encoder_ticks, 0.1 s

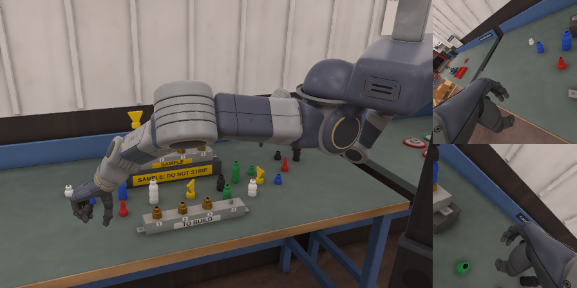R joints 35 36 -49 86 -1 -80 40, 586 -279 969, 3 -8 -100, 89 -44 6, 38, tips 15 20 124, 24 74 126, 6 73 125, -10 40 66, -21 39 59. L joints 68 99 -124 83 69 -29 55, 538 461 992, 0 0 -100, -94 -34 0, 38, tips 15 -20 124, 23 -74 125, 6 -73 125, -10 -40 66, -21 -39 60. Torso joints 685. Base. Camera -221 866 1555, 61 -68 -40, -74 -67 2
2451,2456,1495,3028,2032,1135,2503,38,15,20,124,24,74,126,6,73,125,-10,40,66,-21,39,59,2820,3174,637,2992,2837,1720,2678,38,15,-20,124,23,-74,125,6,-73,125,-10,-40,66,-21,-39,60,685,0,0,2048

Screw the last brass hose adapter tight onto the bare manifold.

2534,2460,1515,3007,2079,1194,2396,38,15,20,124,25,74,125,6,73,125,-10,40,66,-21,39,59,2820,3175,638,2992,2837,1719,2678,39,16,-20,124,23,-74,125,6,-73,125,-10,-40,66,-21,-39,60,685,0,0,2048
